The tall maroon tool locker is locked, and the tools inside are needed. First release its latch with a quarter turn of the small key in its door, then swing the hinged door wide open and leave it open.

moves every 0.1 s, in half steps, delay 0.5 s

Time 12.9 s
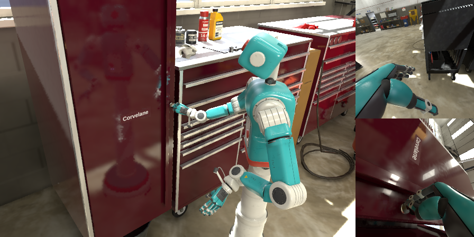C527 R498653583444515581426447459000t509530580i514529581m500538583r492533579l482530572e580634556 L530681440437574523534500594063t510508581i514431582m503430583r492430580l481431568e588640409

R504496500473500530500
R504498500474500528500
R504498500475500530500
R503498502474500531500t507528478i497484490m503478485
R503498502473498530500
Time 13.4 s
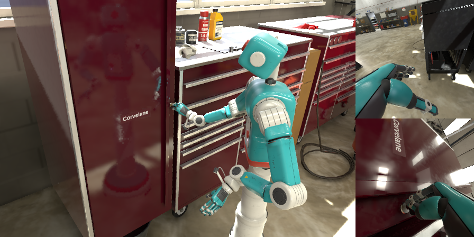C527 R498652583439517577446420474000t510530580i514529581m501539584r493533579l482530572e577637553 L530681440437574523534500594063t510508581i514431582m503430583r492430580l481431568e588640409

R506496501473498530500
R506496501474500531500t508529477i498486491r500494497
R505496503475502530500
R505496503484500519500t509530476i498489493
R507498504493500508500
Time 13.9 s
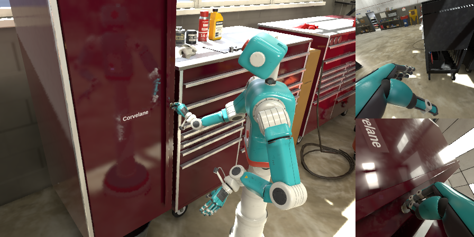C527 R498652582433517573470405495000t509529580i514528581m502539584r492536580l482530572e573639549 L530681440437574523534500594063t510508581i514431582m503430583r492430580l481431568e588640409

Rt511531475i499491495m502478484
hold
R508498502
R514498492497502501500
R521498480497506501500
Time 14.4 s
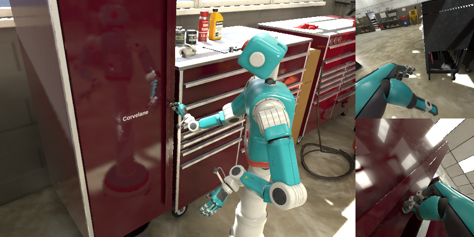C527 R497651582430515570489401510000t507528581i513526580m502538584r491538580l482530572e570640546 L530681440437574523534500594063t510508581i514431582m503430583r492430580l481431568e588640409

R531498465497510501500e525512494
R540498449498514499500
R546498434500516500500
R546500427499518502500t512531475i499492495m502477483
R544500423497520501500
R541500424498520499500
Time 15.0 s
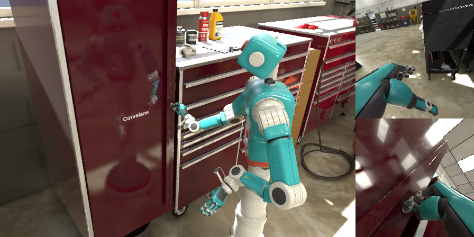C527 R499651579433515572490401511000t508528581i513527581m502539584r491538580l482530572e574642545 L530681440437574523534500594063t510508581i514431582m503430583r492430580l481431568e588640409

R535500430498518499500i499494497
R530500439497516501500
R523500453499512502500i499492496r501491496
R518500466499510502500
R512500484
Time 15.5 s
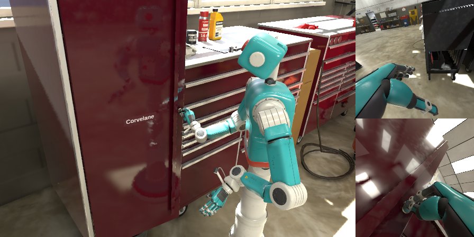C527 R510651561445515582491401512000t508528581i513527580m502538583r491538580l482530572e582648536 L530681439437574523534500594063t510508581i514431582m503430583r492430580l481431568e588640409

hold
R507500504
hold
R503498502500500500500
hold
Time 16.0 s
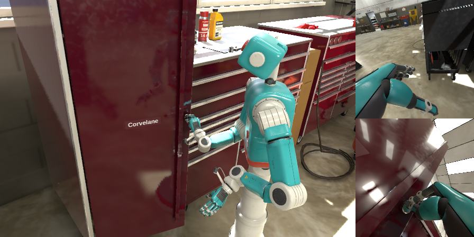C527 R515651547455514588493401513000t508528581i513527581m502538583r490538580l482530572e583650527 L530681439437574523534500594063t510508581i514431582m503430583r492430580l481431568e588640409

Rt513532474l499500500
hold
R502498501500500500500l501500500
hold
hold
hold
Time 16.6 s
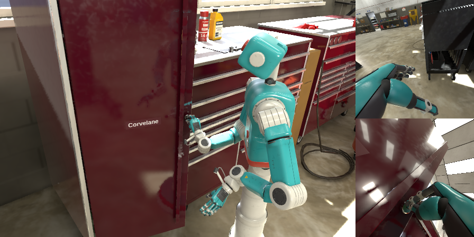C527 R515651547456514589493401512000t508527581i513527581m502538583r490537580l482530572e582650527 L530681440437574523534500594063t510508581i514431582m503430583r492430580l481431568e588640409

R502498501500500500500t512532474i500493496
Rt512531473m502478484l500499500
Rl499499500
Rt512531473i501494497r503492496
Ri501495497
Rt507519489i502498499m501487493r501495498
R504500500t499500499i502501500m500499499r499499500l501500500
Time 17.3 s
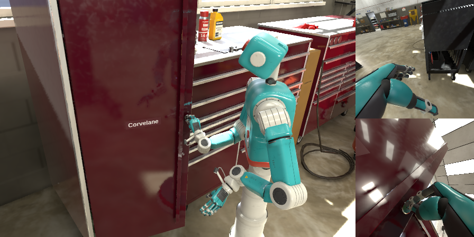C527 R515651547457513589492401511000t507527581i513527580m502537583r490537580l481530572e582650527 L530681440437574523534500594063t510508581i514431582m503430583r492430580l481431568e588640409

Rt498496499i502505501m500502500r499502500l499502500
Rt498495500i500506501m499504500r499504500l499504500
Rt500491501i499510502m500508500r499507500l500509500
Rt502492501i499515502m500508499r500509500l500516500
Rt503494501i501513501m500504499r501505500l501510500
Ri500509501r502502500l500506500
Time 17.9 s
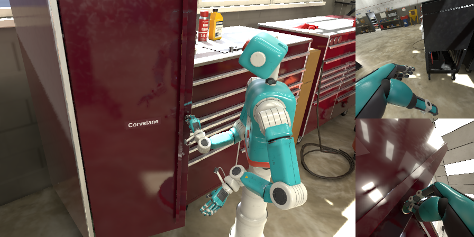C527 R515651547456513589493401511000t507525580i515527580m503538583r490538580l481531572e582650527 L530681440437574523534500594063t510508581i514431582m503430583r492430580l481431568e588640409

Rt502499501l501503499
hold
Rt501501501i499500500
Rt501501500
hold
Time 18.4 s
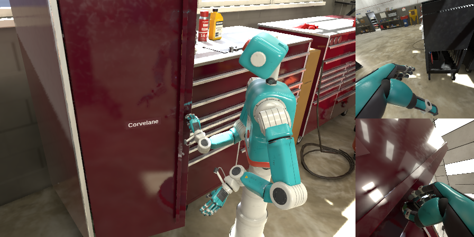C527 R515651547456513589493401511020t508516581i515544582m502547582r491547580l481545573e581650527 L530681440437574523534500594063t510508581i514431582m503430583r492430580l481431568e588640409

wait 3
R502500504496498502500
R502500504495498501500
hold
hold
R522500506496490500500i500499500r500499500l500499500
R544500512492478498500t501506499i500496499m500499500
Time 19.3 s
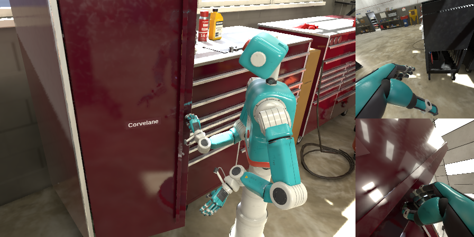C527 R515651547456514589493401512021t510516582i513546583m502546582r492547580l482548572e582650527 L530681440437574523534500594063t510508581i514431582m503430583r492430580l481431568e588640409

R559498519489466496500t500501500i500499500m501500500
R563498526484458495500t501508498i500495499m501498500
R559500538484452492500t500498500i501501500m500499500
R549504546483448490500
R535506551482446487500t499496501
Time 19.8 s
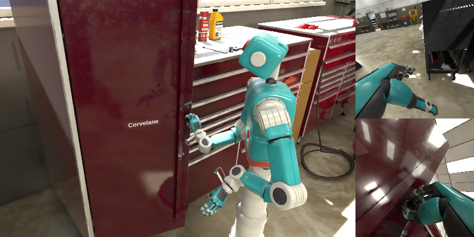C527 R518651548451517585492402515020t510516582i513545583m502546582r492546580l482547572e589650530 L530681440437574523534500594063t510508581i514431582m503430583r492430580l481431568e588640409

R520506556485444486500e507398593
R501506561486444485500
R482506561487446483500
R465506551490446482500
R453504535491446480500
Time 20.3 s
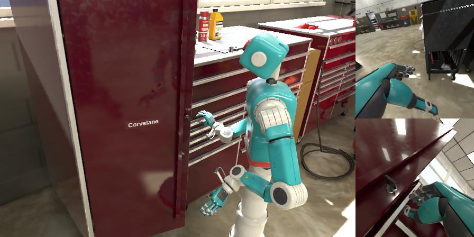C527 R532652556422533554476406523017t510518581i514544582m503545582r492546580l482547572e608632552 L530681440437574523534500594063t510508581i514431582m503430583r492430580l481431568e587640409

R446502516493446480500
R444502504496448479500
R451502489500456481500
R462500477500464484500
R480498460500470488500
